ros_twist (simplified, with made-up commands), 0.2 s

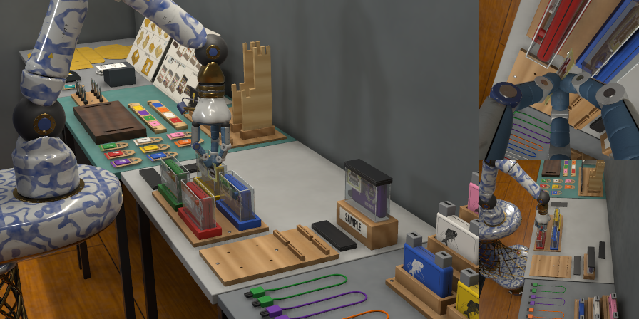R 417 -116 182, -9 -11 -99, 100 -1 -9, 0, tips 0 -7 147, 6 5 147, -6 5 146. Base. Camera -115 -1612 780, 35 87 -35, 92 -39 -4

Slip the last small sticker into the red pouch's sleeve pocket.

twist: {linear: {x: -0.117, y: 0.212, z: -0.017}, angular: {x: -0.10, y: 0.10, z: 0.02}}
gripper: {position: 0.000}
thumb: {thumb_x: 0.000, thumb_y: 0.000, thumb_z: 0.000}
index: {index_x: 0.000, index_y: 0.000, index_z: 0.000}
middle: {middle_x: 0.000, middle_y: 0.000, middle_z: 0.000}
cmd_vel: {linear: {x: 0.000, y: 0.000}, angular: {z: 0.00}}
